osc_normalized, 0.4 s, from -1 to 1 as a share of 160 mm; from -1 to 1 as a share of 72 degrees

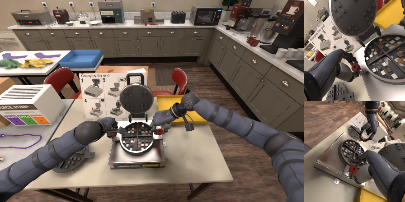R 463 -65 934, 1 5 -100, 5 100 5, 20, tips 16 27 124, 23 61 125, 5 63 125, -9 40 59, -21 39 54. L 469 164 934, 5 0 -100, -100 5 -5, 21, tips 15 -31 124, 24 -66 125, 6 -67 124, -10 -42 56, -22 -42 51. Base. Camera 132 -5 1465, 72 -5 -69, -6 -100 0

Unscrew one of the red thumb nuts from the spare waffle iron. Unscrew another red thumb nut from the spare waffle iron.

[-0.104, 0.019, 0.056, -0.006, 0.006, -0.094, 0.88, 0.000, 0.000, 0.000, 0.000, 0.000, 0.000, 0.000, 0.000, 0.000, 0.000, 0.006, -0.007, -0.003, 0.009, -0.012, -0.073, -0.013, 0.059, 0.000, 0.000, -0.104, 0.87, 0.000, 0.000, 0.000, 0.000, 0.000, 0.000, 0.000, 0.000, 0.000, 0.000, 0.000, 0.000, 0.000, 0.000, 0.000, 0.000, 0.000, 0.000]
